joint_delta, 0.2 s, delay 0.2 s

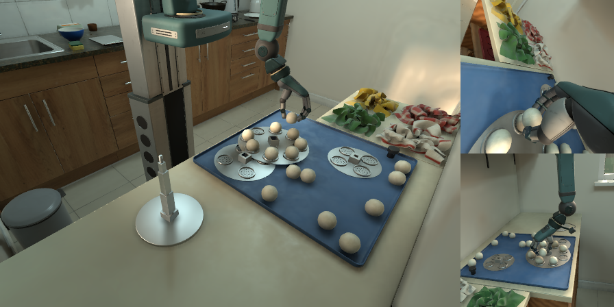R joints -4 51 132 -42 -19, 481 30 83, 7 -19 -98, 95 32 0, 34, tips 15 21 124, 21 71 125, 4 69 125. Torso joints 827. Base. Camera 701 -770 494, -40 70 -59, 85 52 3

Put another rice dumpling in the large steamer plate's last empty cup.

R564529619357496485t500503500i500498500m500499500 B500500500
